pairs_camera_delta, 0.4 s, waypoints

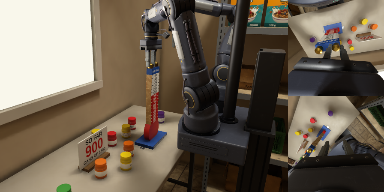R 193 -284 1302, -2 95 30, 96 -7 27, 46. L 33 -158 1158, -1 95 30, -69 21 -69, 25. Base. Camera 626, 1 -95 -30

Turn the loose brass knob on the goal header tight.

R: position x=+0 y=+0 z=+0 | L: position x=+0 y=+1 z=+0 rotation rx=-0.1 ry=-0.9 rz=-0.3 grip=+14 | base forward=+0 left=+0 turn_left=+0.0
